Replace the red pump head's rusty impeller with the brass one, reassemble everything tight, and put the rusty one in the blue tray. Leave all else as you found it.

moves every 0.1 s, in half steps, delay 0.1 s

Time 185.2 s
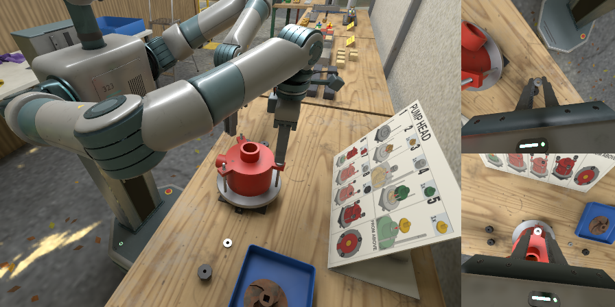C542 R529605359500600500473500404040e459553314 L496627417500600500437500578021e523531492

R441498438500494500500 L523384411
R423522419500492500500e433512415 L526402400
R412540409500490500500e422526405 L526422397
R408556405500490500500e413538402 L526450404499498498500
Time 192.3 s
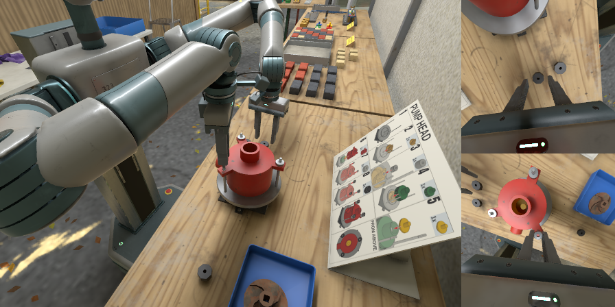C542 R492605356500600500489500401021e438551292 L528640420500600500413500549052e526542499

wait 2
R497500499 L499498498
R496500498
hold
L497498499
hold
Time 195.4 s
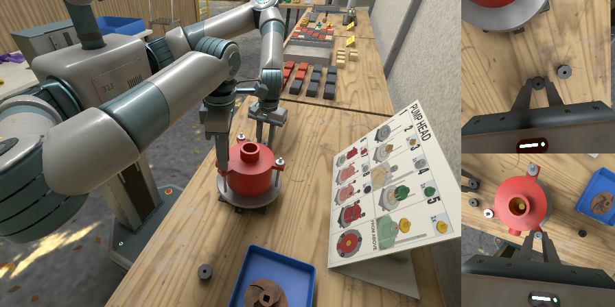C542 R492609355500600500489500401021e438553291 L528649419500600500412500548033e528547497

R497524499 L498496501
L498488501
R497508502500500500518 L497476499
L498454497e492474498
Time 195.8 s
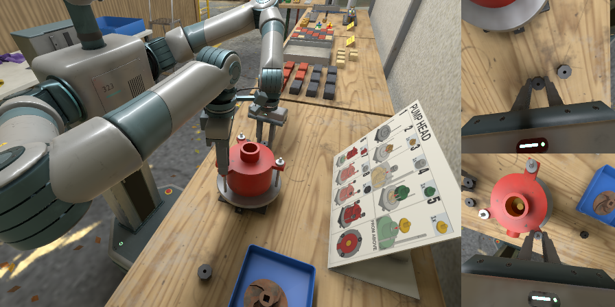C542 R492613355500600500489500401021e438556291 L528648419500600500412500548033e528547497

R497498502 L498432489
R497488499 L499410469502502499500
R497476499 L498394446502504499500
R499456498 L498390420
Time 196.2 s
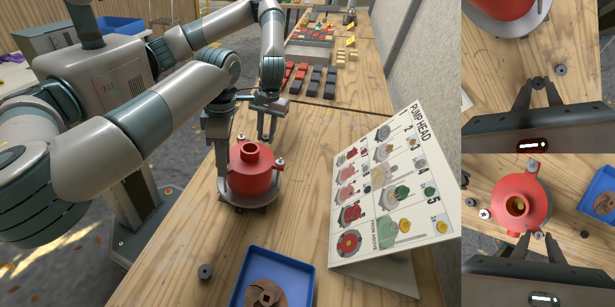C542 R492612356500600500489500401039e438556291 L528637417500600500413500549033e526541497

R496444493500500500504e493468504 L500392400500504500500e487448413
R492450477e481474493 L499400384500504500500
R486468457502498499507e467488478 L499408374
R481498427 L500418367499504498500
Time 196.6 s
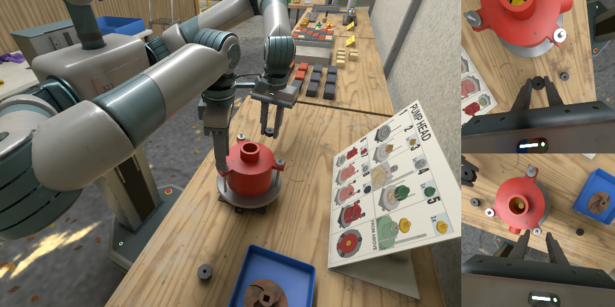C542 R491605354500600500489500401048e437551291 L529619400500600501414499551033e524532484

R475524399500500500504 L502426363499504498500
R472550380500500500500 L501436361
R470566369 L501448369499504498500
R468580366500498500500e413560442 L499464384
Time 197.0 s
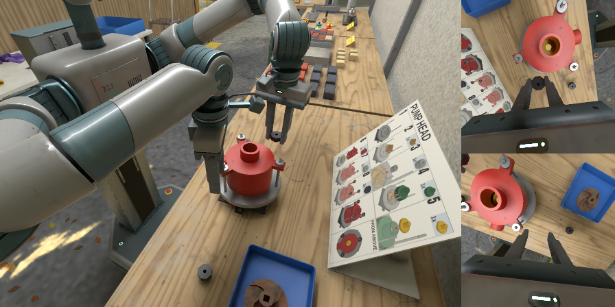C542 R488609337500600501490501401052e427555283 L529607377500600501415499552033e521528463

R467588369 L498478406
R470594376 L499494436e483512430
R473596389 L499504462e490512454
R477590410497498499500 L501506483e496510476
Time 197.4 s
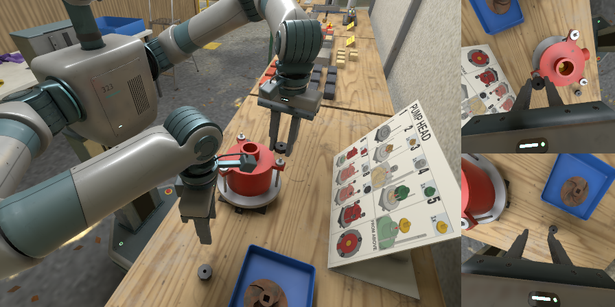C542 R483624314500600501491501400052e411565273 L529604361500600501415500553033e517529446

R483580433 Le500508488
R490560459
R493544478
R497522492
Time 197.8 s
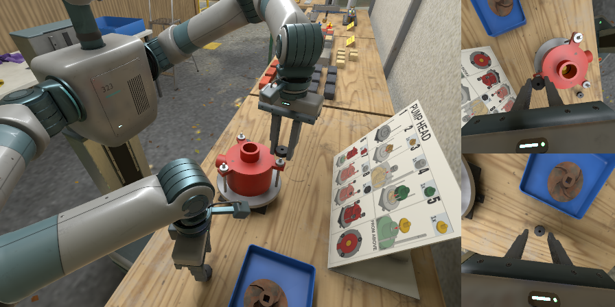C542 R481638303500600501492501400052e403573269 L530605359500600500415500553033e516530443

hold
hold
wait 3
R500496504 L499498506
R502496506 L500498507
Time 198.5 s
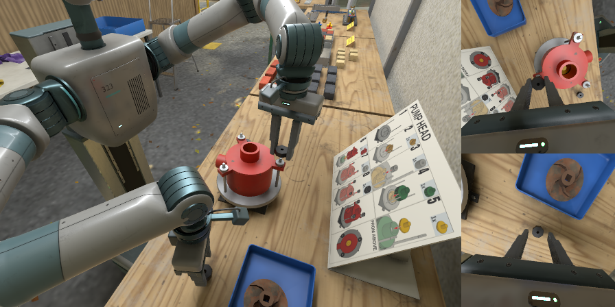C542 R480640302500600500491500400052e402575269 L530605359500600500415500553033e516530443

hold
hold
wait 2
R499506503 L499504503
R498516504 L499508503
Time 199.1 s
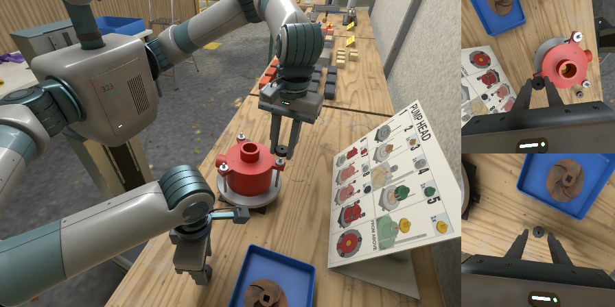C542 R481640302500600500491500400052e402575269 L530605360500600500415500553033e516529444

R498532504 L499514503
R497542502 L499514503
R498542501 L499514503
R498532501 L498512504
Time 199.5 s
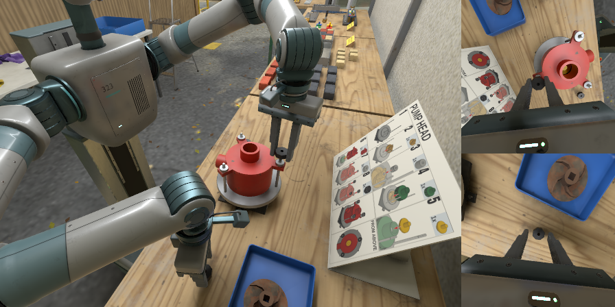C542 R481644302500600500491500400052e402577269 L530607360500600500416500553033e517531444

R499518503
hold
L499500503
hold
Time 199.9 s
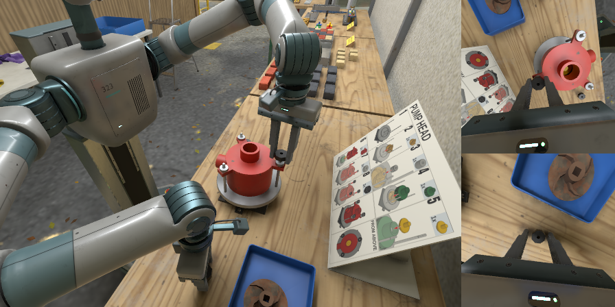C542 R481649302500600500491500400052e402579269 L530608360500600500415500553033e517531444

R499498503500500500460
R499498503500500500460
R499496503500500500463
hold
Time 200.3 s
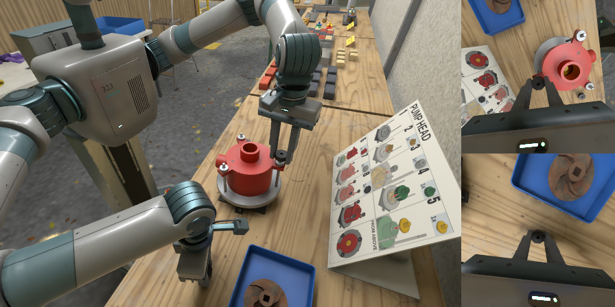C542 R481649302500600500491500400032e402579269 L530609360500600500415500553033e517531444

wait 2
R499490503 L498500504
R499478503 L498504504
R500458507 L499508503
R503438512500496500500 L499508503498508501500
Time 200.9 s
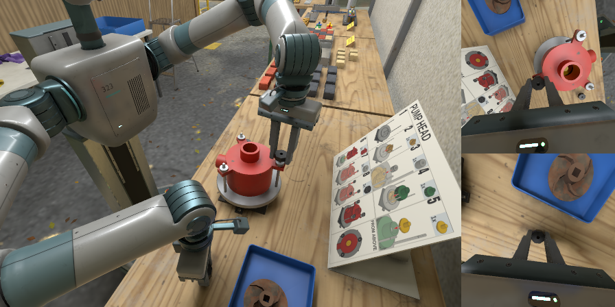C542 R481648302500600500491500400032e402579269 L530609360500600500416500553033e517532444

R506414524500490500500 L499506503498550501500
R512394537500482500500e532448513 L499504503500598500500e512528500
R517380551498478501500e542440518 L499504503500634500500
R519374559498474501500e551434524 L499504503500648500500
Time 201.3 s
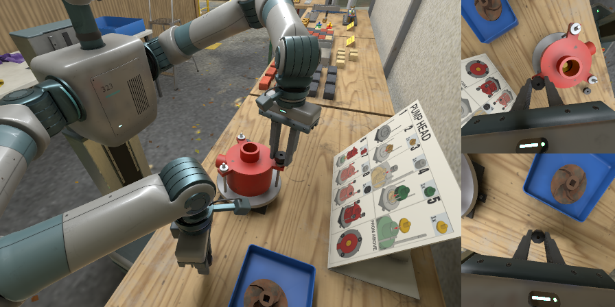C542 R482635305501600500496500400032e404573270 L530610360500600500430500571032e519534444

R520376564500474500500e553438527 L499504503500652500500
R520382561500476500500e553440530 L499504503500652500500
R516400554501480502500e543450527 L499504503501652502500
R515418545500484500500e538456525 L499504503501650502500
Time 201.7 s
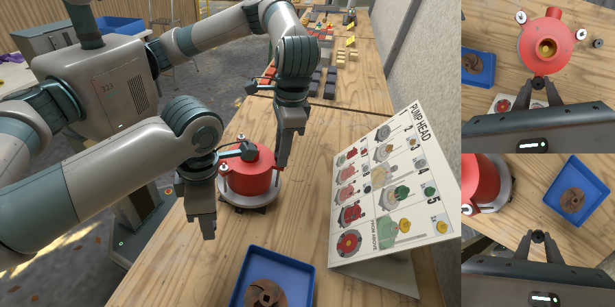C542 R485615315500600500511500401032e412562274 L530610360501600500509500600032e521539445

R509442532500490500500 L499504503500648500500
R507462522500494500500 L499504503500646500500e511534495
R501478513 L499502503500646500500
L498502501500646500500e507528493
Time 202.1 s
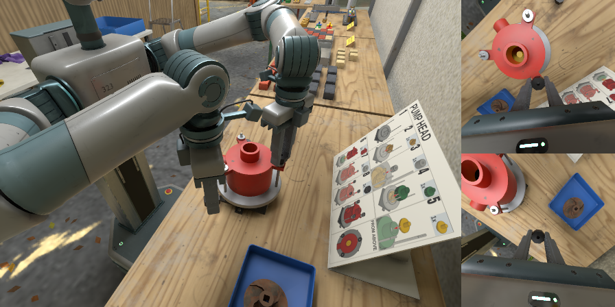C542 R487603321500600500518500402032e417555277 L530610360500600500581500558032e523544445

L498502501500646500500
L498502501500646500500
R499498503 L498502501502646499500e505528490
L498502501502648499500
